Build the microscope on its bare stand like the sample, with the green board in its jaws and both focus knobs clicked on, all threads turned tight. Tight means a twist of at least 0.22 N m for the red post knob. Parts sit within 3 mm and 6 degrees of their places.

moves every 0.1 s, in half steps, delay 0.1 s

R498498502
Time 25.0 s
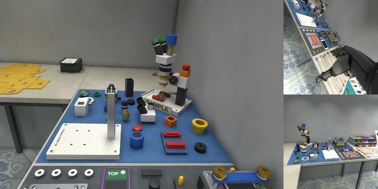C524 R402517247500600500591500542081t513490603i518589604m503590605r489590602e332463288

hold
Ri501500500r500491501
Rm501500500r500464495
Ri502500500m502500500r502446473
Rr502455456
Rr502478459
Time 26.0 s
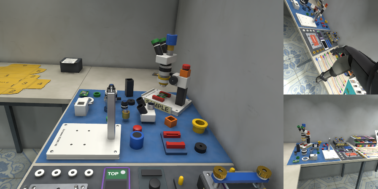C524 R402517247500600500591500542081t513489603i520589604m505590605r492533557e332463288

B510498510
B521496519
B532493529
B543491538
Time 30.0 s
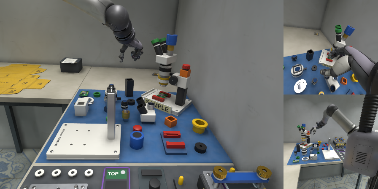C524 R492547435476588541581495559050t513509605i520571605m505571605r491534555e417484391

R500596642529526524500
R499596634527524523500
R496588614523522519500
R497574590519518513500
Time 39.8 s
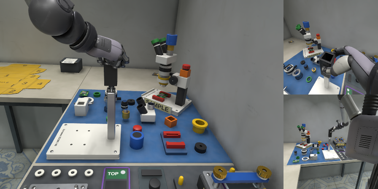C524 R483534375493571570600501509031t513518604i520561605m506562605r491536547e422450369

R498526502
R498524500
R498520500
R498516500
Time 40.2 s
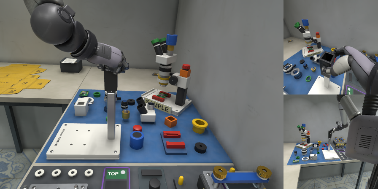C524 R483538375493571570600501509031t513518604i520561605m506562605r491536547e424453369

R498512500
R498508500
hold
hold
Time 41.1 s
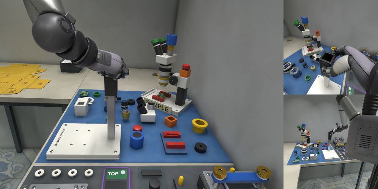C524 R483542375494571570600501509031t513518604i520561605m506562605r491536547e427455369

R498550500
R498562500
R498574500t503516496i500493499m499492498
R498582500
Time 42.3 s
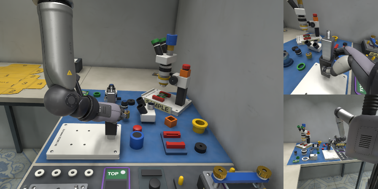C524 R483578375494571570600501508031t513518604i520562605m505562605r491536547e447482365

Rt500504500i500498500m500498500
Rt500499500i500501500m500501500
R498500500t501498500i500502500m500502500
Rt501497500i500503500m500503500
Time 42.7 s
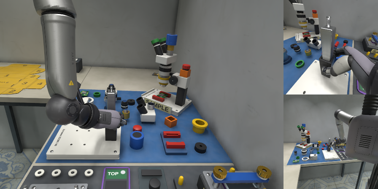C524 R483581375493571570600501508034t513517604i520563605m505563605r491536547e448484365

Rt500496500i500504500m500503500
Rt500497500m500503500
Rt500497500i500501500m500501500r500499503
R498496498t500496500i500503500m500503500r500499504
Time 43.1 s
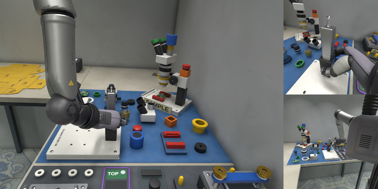C524 R483582375493571570600502508041t513513604i520567605m505567605r491536547e448484365

R499486488t499496500m500503500r500500505
R501472476t499504500i499495500m500496500r500499507
R502456464i499497500m500497500r500499505
R502442458t500511499i499495499m500495499r500499502
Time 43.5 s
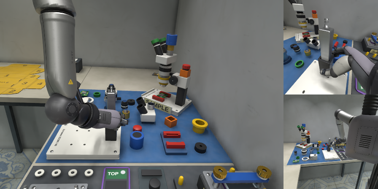C524 R483579373493571570600502508042t513512604i520566605m505567605r491535554e447482364

R500424468t500501500i500499500m500499500r500500501
R499406482t500505500i500496500m500497500r500500499
R498390494t500499500i500498500r500500501
R498378500t500504500r500499500e439418525
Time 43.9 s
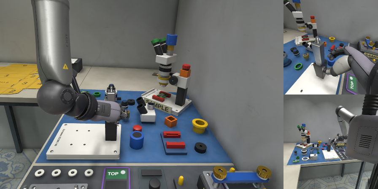C524 R484567368493571570600502508032t513518604i520563605m505563605r491534555e443471365

R498380500t500498500r500500501
R498388500
R498410500
R500434500
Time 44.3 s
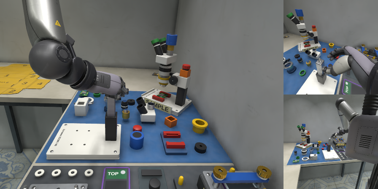C524 R484548368493571570600502508032t512517604i519562605m505562605r491534556e432459368

R498462502
R498482502
hold
hold
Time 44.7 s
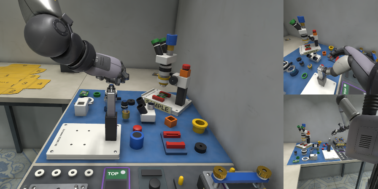C524 R484542368493571570600502508033t512517604i519562605m505562605r491534556e429456369

hold
B501498504
R498498500 B505491517
B511481534
B517471551
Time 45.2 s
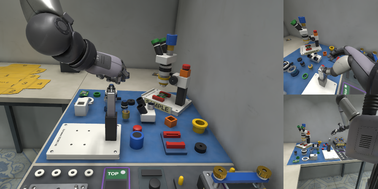C524 R484541372492571570599501511033t512517604i519562605m505562605r491534556e432456372

B521465562
B523463567
B523464566
B520468559
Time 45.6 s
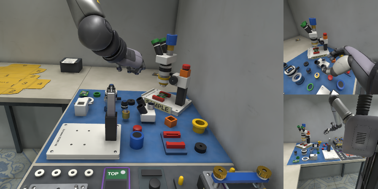C524 R496542397479571567596502528033t512517604i519562605m505562605r491534556e444456389

B516474547
B510483531
hold
hold
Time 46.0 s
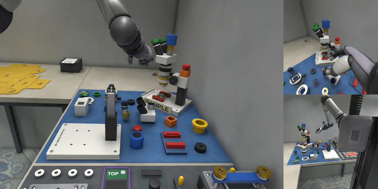C524 R501542416471571564592502540033t512517604i519562605m505562605r491534556e448456399

hold
hold
hold
hold
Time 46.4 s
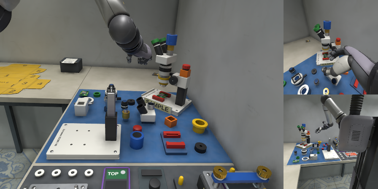C524 R500541415471571564592501540033t512517604i519562605m505562605r491534556e448456399

hold
hold
hold
hold
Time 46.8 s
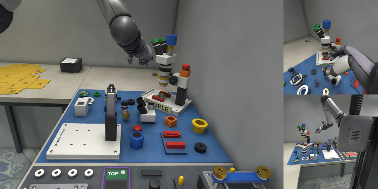C524 R500541415471571564592502540033t512517604i519562605m505562605r491534556e448456399

R500500498
R511502489500502500500
R525508475498506498500
R544520458494524494500
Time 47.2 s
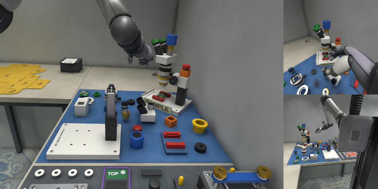C524 R501542415471571564592502539033t512517604i519562605m505562605r491534556e450457398

R557532445485542489500
R561542443479560485500
R557548447473572485500
R548550453469578488500
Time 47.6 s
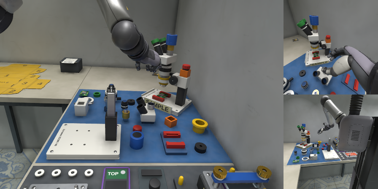C524 R511547406491577563599498517033t512517604i519562605m505562605r491534556e451461401

R542550460466580494500e456548572
R538552464466582500500
R536552468466582504500
R535554472468582508500
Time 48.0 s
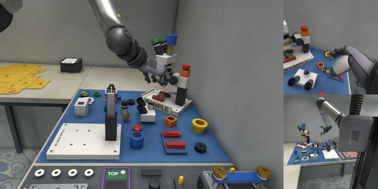C524 R519556399518588545596495473033t512517604i519562605m505562605r491534556e445468412

R533554474469582514500
R531556476471582520500
R531556476475580523500
R531558476479580527500
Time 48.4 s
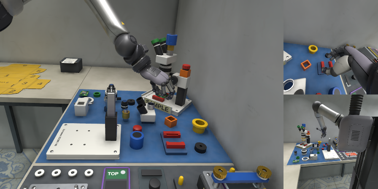C524 R526566394525595519575494434033t512517604i519562605m505562605r491534556e446476416

R533560474484580529500
R533562474488580531500
R531564474494578530500
R527562477498568528500
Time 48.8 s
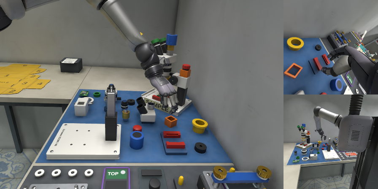C524 R531576389513599502539496408033t512517604i519562605m505562605r491534556e460487410

R521556481501556524500
R515546485503536516500
R509536489502520508500
R504526494
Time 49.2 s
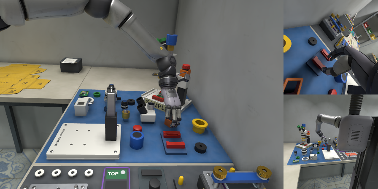C524 R534586386501600500510499401033t512517604i519562605m505562605r491534556e469499402

R500518498
hold
R498502500500500500500
hold
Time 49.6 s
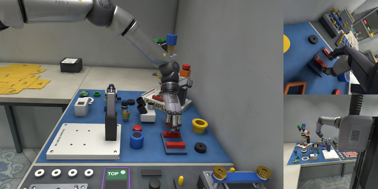C524 R535589386500600500508500400033t512517604i519562605m505562605r491534556e470502402

R498498498
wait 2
R498512498
R498524498500502500500
R498534498
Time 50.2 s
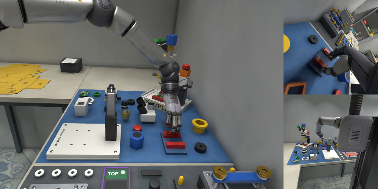C524 R535590385500600500508500400033t512517604i519562605m505562605r491534556e470503401

R500534498t500504500i500497500m500496500
R498528498t500512500i500489500m500488500
R498520498
Rt500503500i500499500m500499500
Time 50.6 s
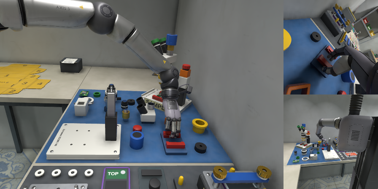C524 R535596385500600500507500400020t512523604i520556605m505555605r491534556e471508400

R498504500t501506498i500499499m500498498r500500498
Rt501512496i500497498m500496497
Rt501513496i499494499m500494498r500500497
Rm500494498
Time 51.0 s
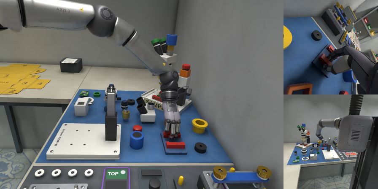C524 R535597385500600500507500400015t513526604i520554605m505554604r491534554e471509400

Rr500500498
Ri500494499m500493498r500500498
Ri500494498r500500498
R498490500
R498472500t501512496r500500498
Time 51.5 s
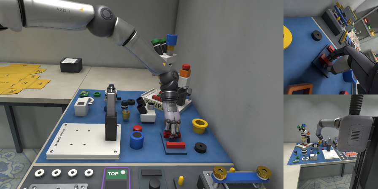C524 R535597385500600500507500400014t513526604i520553605m505553605r491534551e471509400

R486452509
R467434520e483424523
R434424536r500501498e460404542
R401416549e437386551
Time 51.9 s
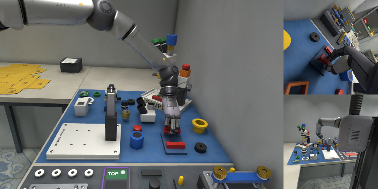C524 R532590387500600500507500400014t513526604i520553605m506553605r491534549e468498404

R371418551
R348426546
R333442531500500502500r500501499
R325462515
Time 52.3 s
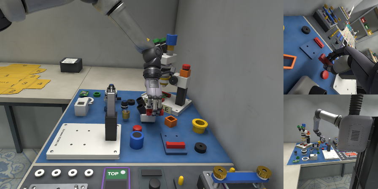C524 R512577395500600500508500400014t513526604i520553605m506553605r491535548e452479413

R322482496
R323500477
R332518461e413468517
R345536446e433486516
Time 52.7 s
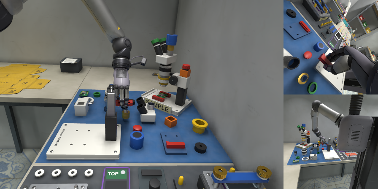C524 R484574395500600501508501400014t513526604i520553605m506553605r491536547e434470418

R367548439
R393554442
R421550452
R450540465
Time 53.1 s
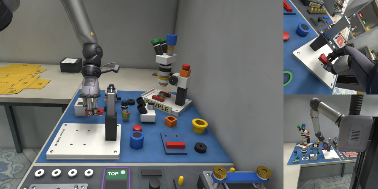C524 R463582386499600500508500400014t513526604i520553605m506553605r491536547e428472421

R471530478
R485520489
R492514494
hold
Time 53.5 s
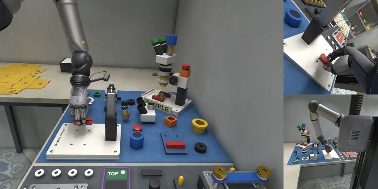C524 R458587383499600500508500400014t513526604i520553605m506553605r491536547e429476422

hold
hold
hold
R498506500498500502500
R496516500498502502500
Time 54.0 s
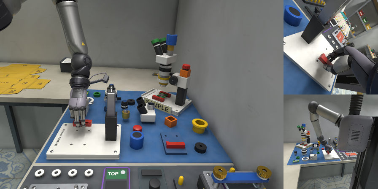C524 R458588383499600500508500400014t513526604i520553605m506553605r491536547e429477423

R496522500
R496522500
R498518500t502512496
R498514498
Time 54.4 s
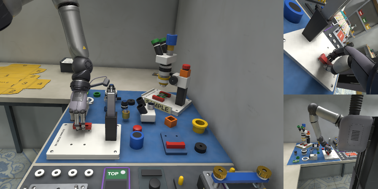C524 R457592383498600499507499400014t513526604i520553605m506553605r491536547e430480424

hold
hold
Rt501511497
hold
